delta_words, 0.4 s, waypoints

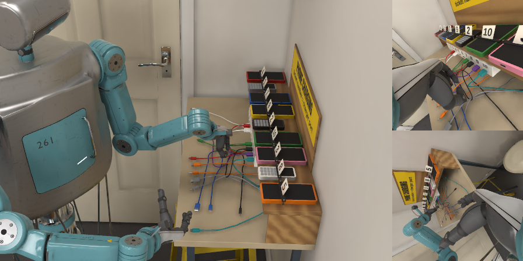R -53 871 932, 8 -21 98, 58 80 12, 96, tips 15 -12 123, 21 106 124, 4 106 125. L 109 959 1279, 30 95 -7, -23 0 -97, 6, tips 18 -32 107, 18 -62 108, 7 -44 74. Base. Camera 1072, 0 56 83, 100 0 0

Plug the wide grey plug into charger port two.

R away 1t500500500 L left 12 down 2 near 3 cw 26 open 2t500501500i500499500m500500499
